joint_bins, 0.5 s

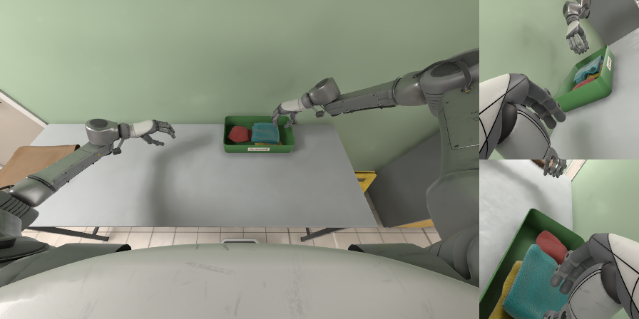R joints 81 52 -122 72 2 36 72, 689 -203 928, 2 9 -100, 21 97 9, 30, tips 15 27 134, 25 74 135, 7 73 135, -11 74 132. L joints 20 61 -36 76 -43 49 87, 602 339 921, 21 -39 -90, -42 79 -44, 51, tips 13 -17 134, 24 -84 135, 6 -84 135, -12 -84 132. Torso joints 811. Base. Head 0 57. Camera 126 1 1496, 54 0 -84, 0 -100 0

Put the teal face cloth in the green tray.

135 145 127 161 126 95 146 151 126 115 128 128 141 128 128 142 128 128 142 128 122 136 128 144 124 114 141 190 126 139 128 128 117 128 128 116 128 128 116 128 128 128 128 128 128 128
